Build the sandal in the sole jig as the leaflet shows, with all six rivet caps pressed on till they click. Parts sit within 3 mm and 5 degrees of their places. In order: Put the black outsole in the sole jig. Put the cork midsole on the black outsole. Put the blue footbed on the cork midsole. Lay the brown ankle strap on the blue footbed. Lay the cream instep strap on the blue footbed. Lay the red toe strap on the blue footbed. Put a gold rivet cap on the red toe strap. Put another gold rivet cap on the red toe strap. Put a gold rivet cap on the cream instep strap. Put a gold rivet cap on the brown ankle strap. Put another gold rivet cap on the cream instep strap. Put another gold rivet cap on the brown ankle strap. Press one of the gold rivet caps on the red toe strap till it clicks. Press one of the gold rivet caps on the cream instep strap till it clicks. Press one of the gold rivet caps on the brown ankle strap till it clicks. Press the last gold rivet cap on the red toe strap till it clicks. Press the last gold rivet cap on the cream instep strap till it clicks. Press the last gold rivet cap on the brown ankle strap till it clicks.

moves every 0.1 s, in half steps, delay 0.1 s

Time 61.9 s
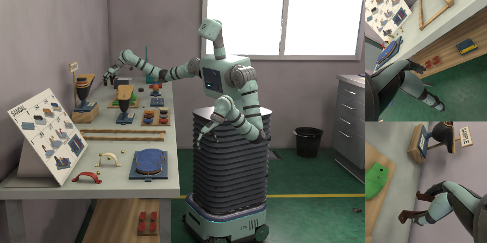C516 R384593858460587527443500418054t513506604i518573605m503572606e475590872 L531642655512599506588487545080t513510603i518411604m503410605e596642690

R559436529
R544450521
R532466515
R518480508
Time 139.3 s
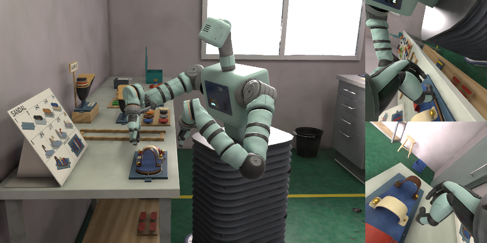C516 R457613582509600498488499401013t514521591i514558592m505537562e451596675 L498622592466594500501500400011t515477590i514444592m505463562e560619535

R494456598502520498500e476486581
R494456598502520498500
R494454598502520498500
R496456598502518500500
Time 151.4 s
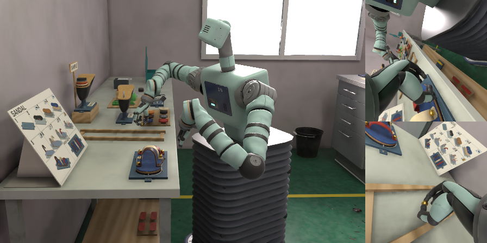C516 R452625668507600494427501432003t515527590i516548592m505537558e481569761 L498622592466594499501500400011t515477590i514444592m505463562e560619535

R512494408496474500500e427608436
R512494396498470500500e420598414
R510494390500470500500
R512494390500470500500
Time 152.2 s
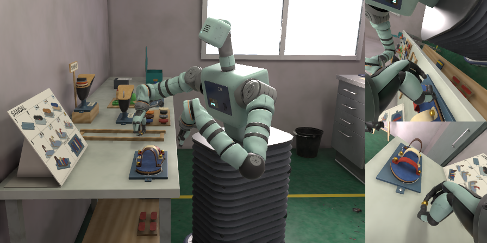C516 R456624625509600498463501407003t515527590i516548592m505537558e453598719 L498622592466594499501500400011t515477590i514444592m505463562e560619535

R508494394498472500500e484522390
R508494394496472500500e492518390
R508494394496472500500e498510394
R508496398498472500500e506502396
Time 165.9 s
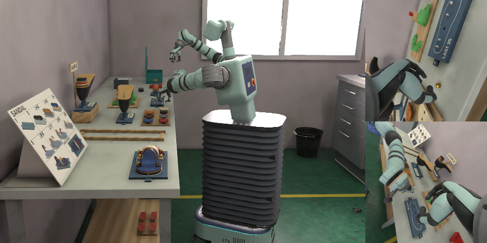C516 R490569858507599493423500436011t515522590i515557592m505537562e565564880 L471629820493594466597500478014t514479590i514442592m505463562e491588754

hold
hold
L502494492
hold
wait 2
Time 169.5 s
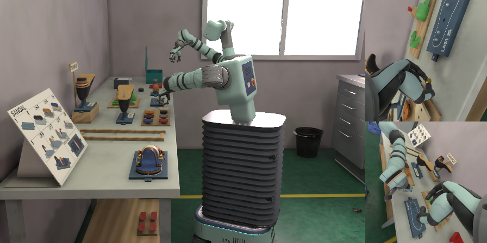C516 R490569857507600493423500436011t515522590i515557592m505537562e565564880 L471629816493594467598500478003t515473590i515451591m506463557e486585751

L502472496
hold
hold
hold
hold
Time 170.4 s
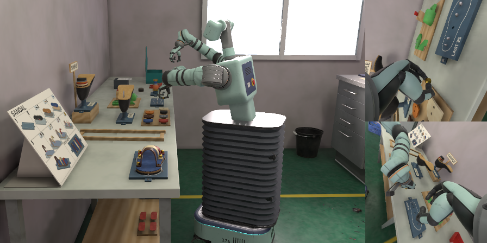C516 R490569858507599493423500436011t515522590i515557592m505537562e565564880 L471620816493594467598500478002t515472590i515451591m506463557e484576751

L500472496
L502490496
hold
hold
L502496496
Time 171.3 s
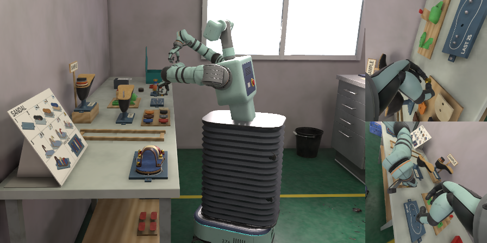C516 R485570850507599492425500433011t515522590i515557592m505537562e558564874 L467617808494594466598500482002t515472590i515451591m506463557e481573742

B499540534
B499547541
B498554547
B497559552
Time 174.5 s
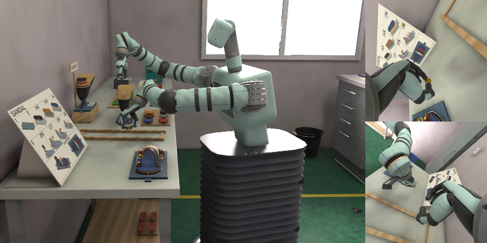C516 R432569673510599498477500403011t515522590i515557592m505537562e478564736 L444617628507594466598500522002t515472590i515451591m506463557e491575579

L520496494500534500500
L522496490500534500500
L524496483500536500500
L527496473500536498500
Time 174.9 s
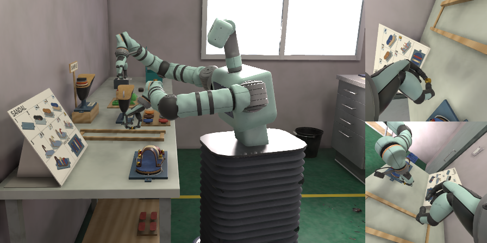C516 R432569673510599498477500403011t515522590i515557592m505537562e478564736 L448617626497594466600501494002t515472590i515451591m506463557e491578568

L533496459500534498500
L541496441500534500500
L546498427500534500500
L548498419500534498500
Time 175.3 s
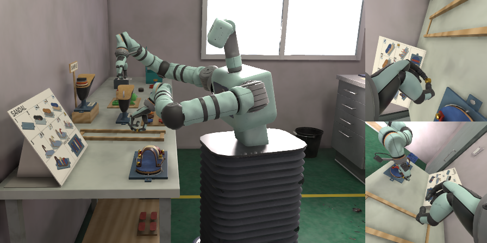C516 R432569673510599498477500403011t515522590i515557592m505537562e478564736 L455616614489594467596501471002t515472590i515451591m506463557e497582549

L548498419500536498500e560526395
L546498419500536498500
L546498419498534498500
L546498419498534498500
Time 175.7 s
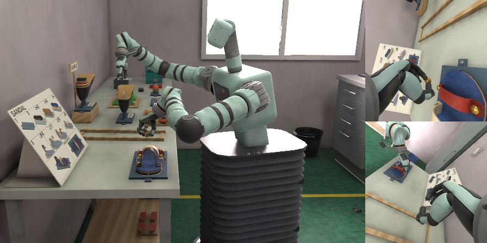C516 R432569673510599498477500403011t515522590i515557592m505537562e478564736 L465616597481594471584500446002t515472590i515451591m506463557e512586526

L546498419500534500500
L546498417500534500500
L546498417500534498500
L546498417500534498500
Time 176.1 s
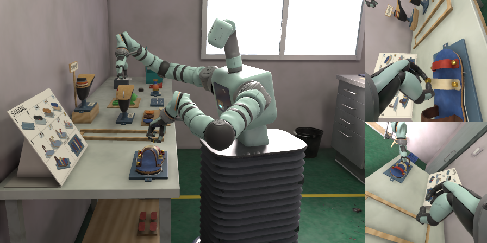C516 R432569673510599498477500403011t515522590i515557592m505537562e478564736 L475616579474594477567500425002t515472590i515451591m506463557e536582507

L544500421500536498500
L531502439500536498500
L515504458500534498500
L501508476500534498500
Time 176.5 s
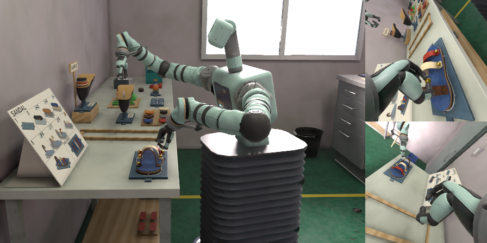C516 R432569673510600498477500403011t515522590i515557592m505537562e478564736 L481617566469594485544500410002t515472590i515451591m506463557e556573501

L494512486500536500500
L490514492500536500500
L490514496500534500500
L490518498500534500500
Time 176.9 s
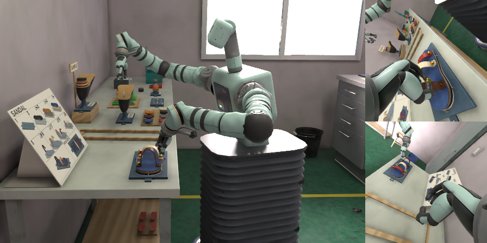C516 R432569673510600498477500403011t515522590i515557592m505537562e478564736 L479621564466594494518500402002t515472590i515451591m506463557e554576501

L492524498498532500500
L494530500498522502500
L498530500500510502500
L502516500500504500500
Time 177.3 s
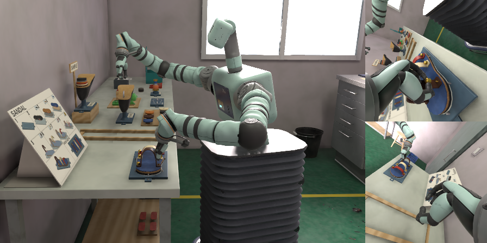C516 R432569673510600498477500403011t515522590i515557592m505537562e478564736 L477627564465594500501500400002t515472590i515451591m506463557e552582502

L502502500
hold
L500498500
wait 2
L500504500
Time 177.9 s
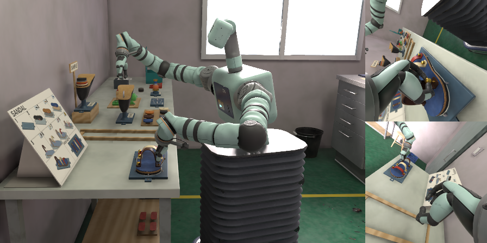C516 R432569673510600498477500403011t515522590i515557592m505537562e478564736 L477628564465594500501500400002t515472590i515451591m506463557e551583502

L498510500
L498512500
L498512498
L496508498
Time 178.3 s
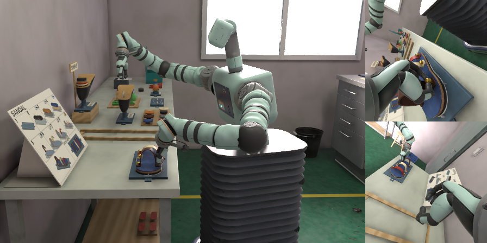C516 R432569673510600498477500403011t515522590i515557592m505537562e478564736 L477631564465594500500500400003t515472590i515451591m505463557e551584503

L496504498t500499500
Li500501500
Lt500501500i500499500
Lt500501500i500498500
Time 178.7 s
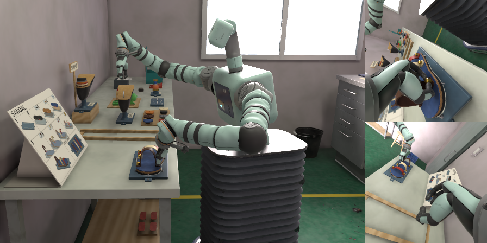C516 R432569673510600498477500403011t515522590i515557592m505537562e478564736 L477631564465594500500500400004t514473590i515450591m505463556e551584503

Lt500502500i500498500
Lt500503500i500497500
Lt500504500i499496500
Lt500503500
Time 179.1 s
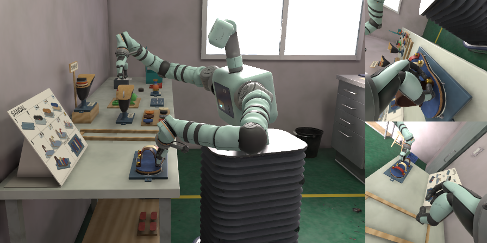C516 R432569673510600498477500403011t515522590i515557592m505537562e478564736 L477631564465594500500500400008t514476590i515447591m505463556e551584503

Lt500501500
hold
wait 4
L502484500
L510464500
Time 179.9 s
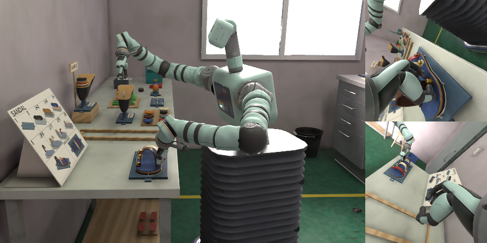C516 R432569673510600498477500403011t515522590i515557592m505537562e478564736 L477630564465594500500500400010t514477590i515445591m505463557e552584503

L514448500
L518438500i500499500m500500502
L514428502m500500503
L506424502t500501500i500499500m500500504
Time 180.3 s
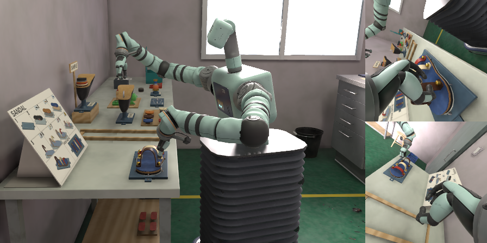C516 R432569673510600498477500403011t515522590i515557592m505537562e478564736 L480619564465594499501500400010t514477590i514445591m505463558e553575501

L502436500
L500454500m500500502
L500476500
hold
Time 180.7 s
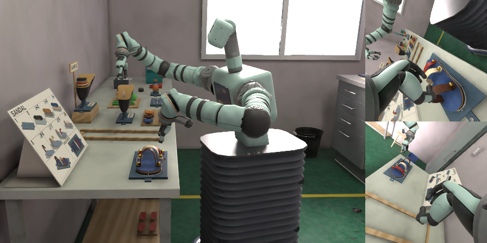C516 R432569673510599498477500403011t515522590i515557592m505537562e478564736 L480607564466594500501500400011t514478590i514444592m505463562e553570501

hold
hold
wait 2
L500498502
hold
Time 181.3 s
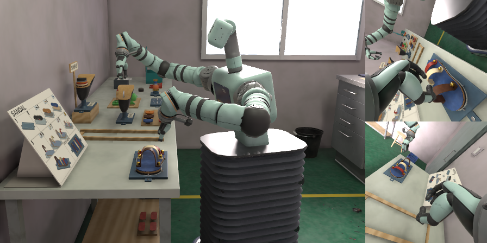C516 R432569673510600498477500403011t515522590i515557592m505537562e478564736 L480607564466594500501500400011t514478590i514444592m505463562e553570501

hold
L502498500
hold
Lt503498501i500497502m500500501
Lt521488502i499485507m499501513
Lt536473496i501457504m498476538
Lt537458484i503449494m498432537
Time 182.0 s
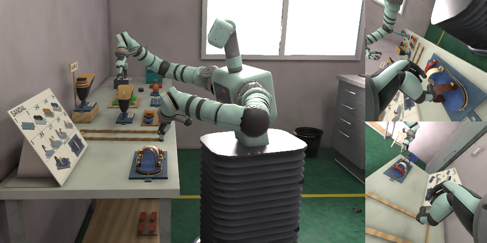C516 R432569673510600498477500403011t515522590i515557592m505537562e478564736 L480607564466594500501500400010t526472593i514434597m505465570e553571501

Lt520452474i508455484m499414512
Lt498457473i508475485m500434489
Lt490474483
Lt491490494i501500501m500493494
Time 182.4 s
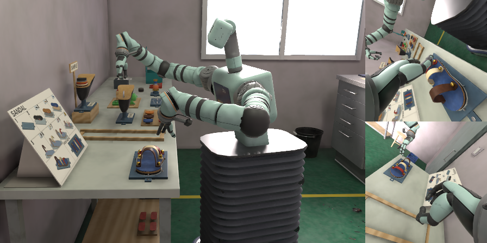C516 R432569673510600498477500403011t515522590i515557592m505537562e478564736 L480607564466594500501500400026t556419565i521382584m503380594e553571501

Lt497505505i495519516m500516509
Lt495518511i492546524m500556513
Lt486530510i493567518m501580486
Lt475537502i498559506m502566464
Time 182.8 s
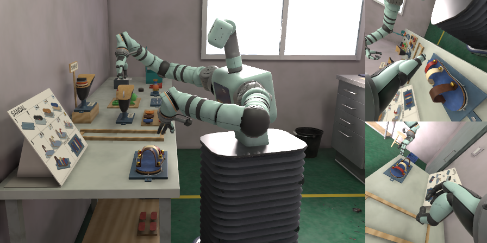C516 R432569673510600498477500403011t515522590i515557592m505537562e478564736 L480607564466594500501500400000t546425571i515411604m503414605e553571501

Lt475532497i501537497m502532463
Lt484521495i501515497
Lt492510497m500502494
Lt496504497i500502500m500500496
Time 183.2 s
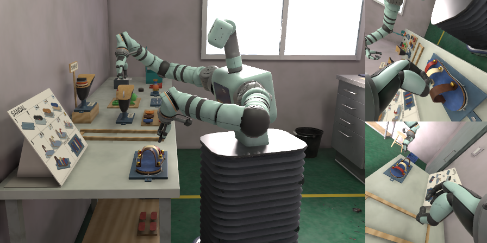C516 R432569673510600498477500403011t515522590i515557592m505537562e478564736 L480607564466594500501500400000t520460569i514458605m505463566e553571501

L502500510502502500500t497502498i500502499
L503506526508502498500i500501500
L503516546514504494500m500500499
L501524564520506492500
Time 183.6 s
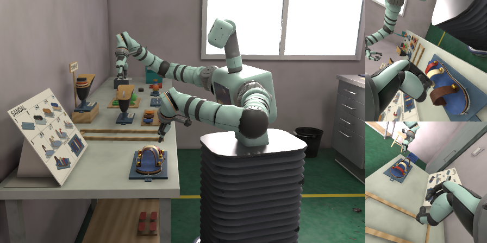C516 R432569673510600498477500403011t515522590i515557592m505537562e478564736 L480608568467594504500504400000t518462568i514460605m505463563e550574502

L502526578526508491500
L502528584528508491500
L502530578526506491500
L503532568522506492500
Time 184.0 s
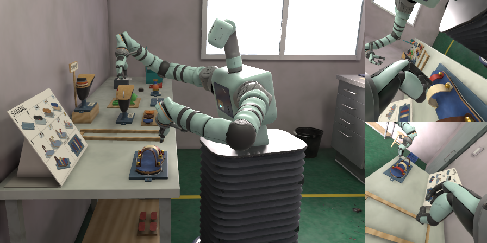C516 R432569673510600498477501403011t515522590i515557592m505537562e478564736 L480615586475594523495523403000t517462567i514459605m505463563e541587507

L503532548516504496500
L503532524508502498500
L502524508
hold
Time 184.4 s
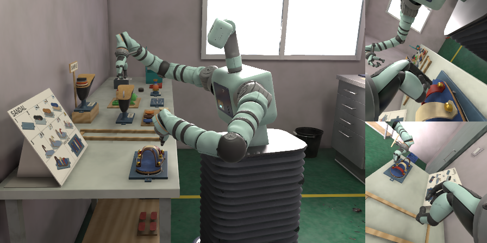C516 R432569673510600498477500403011t515522590i515557592m505537562e478564736 L480623595479592533493532406000t517462567i514459605m505463563e539596510

L502500500
hold
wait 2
L504502498
L504510498
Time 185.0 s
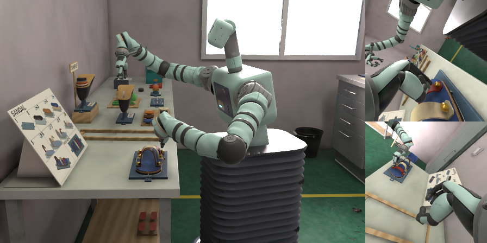C516 R432569673510600498477500403011t515522590i515557592m505537562e478564736 L480624595479592533493532406000t517462567i514459605m505463563e539596510

L504516498502500500500
L502520498
L502524498
L502530498
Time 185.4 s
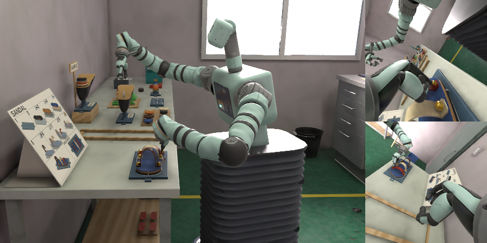C516 R432569673510600498477500403011t515522590i515557592m505537562e478564736 L481626595478591534493534406000t517462567i514458605m505463563e540598511

L500530498
hold
hold
Li501504499
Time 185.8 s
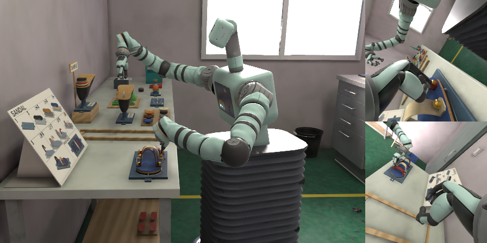C516 R432569673510600498477500403011t515522590i515557592m505537562e478564736 L481627594478591535493535406000t517462567i514456606m505463563e541599510

L500524502i501505499
L500508504i501506498
L502490502i501507498
L518476492496500500500i501507498
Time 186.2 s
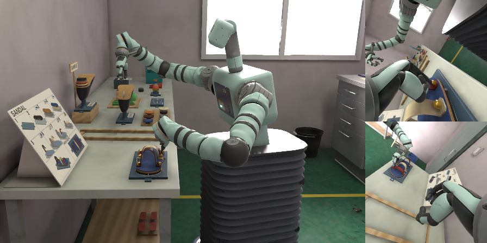C516 R431570673510599498477500403011t515522590i515557592m505537562e477564736 L481626595479592534494534406000t517462567i514459605m505463563e540598510

L532468477
L517476454i500499500
L491488440
L477502452i500497501
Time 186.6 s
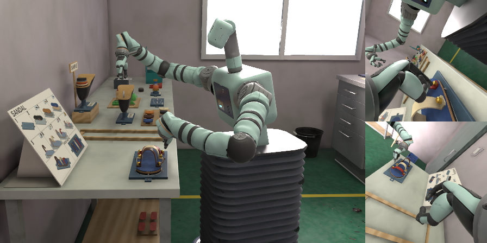C516 R432569673510600498477500403011t515522590i515557592m505537562e478564736 L483622586479592533494533406000t517463567i515462604m505463563e546593506

L477512474i500499500
L486508490
Li500501500
Li500501500
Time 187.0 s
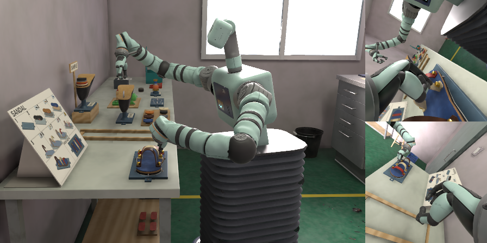C516 R432569673510600498477500403011t515522590i515557592m505537562e478564736 L479623582479592533494533406000t517463567i515461604m505463563e546593507

L504498502
Li500499500
hold
hold
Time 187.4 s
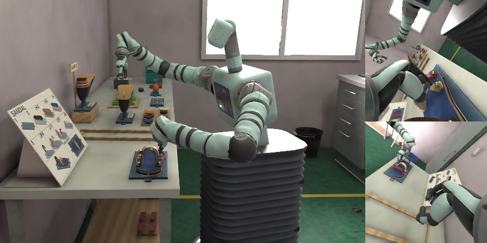C516 R432569673510600498477500403011t515522590i515557592m505537562e478564736 L479624582479592533494533406000t517463567i515460604m505463563e546594507

hold
L502504500
L502512500
L502518500
L502522500
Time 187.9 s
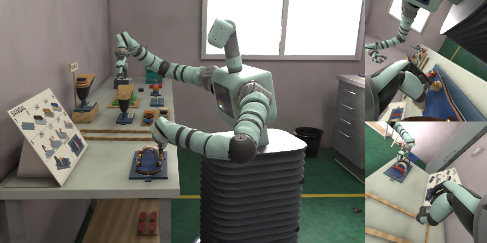C516 R432569673510600498477500403011t515522590i515557592m505537562e478564736 L479626582479592533493533406000t517463567i515460604m505463563e546595507

L502524498498500500500i499497501
L502530496
L500532498i500501500
L498500500500500500500i500503499
